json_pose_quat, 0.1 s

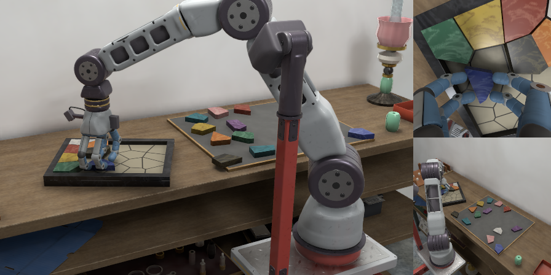R 658 459 27, 0 0 -100, 73 -68 0, 40, tips 19 -32 134, 18 24 130, -18 20 131, -18 -20 131. Camera -587 785 620, 83 -41 -38, -44 -90 1
{"arm": {"position": [0.658, 0.459, 0.027], "rotation": [0.001, -0.917, -0.399, 0.000], "gripper": 0.040, "thumb": [0.019, -0.032, 0.134], "index": [0.018, 0.024, 0.130], "middle": [-0.018, 0.020, 0.131], "ring": [-0.018, -0.020, 0.131]}}

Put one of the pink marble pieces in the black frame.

{"arm": {"position": [0.659, 0.459, 0.027], "rotation": [0.012, -0.917, -0.399, 0.004], "gripper": 0.055, "thumb": [0.019, -0.037, 0.140], "index": [0.018, 0.033, 0.132], "middle": [-0.018, 0.033, 0.132], "ring": [-0.018, -0.032, 0.132]}}
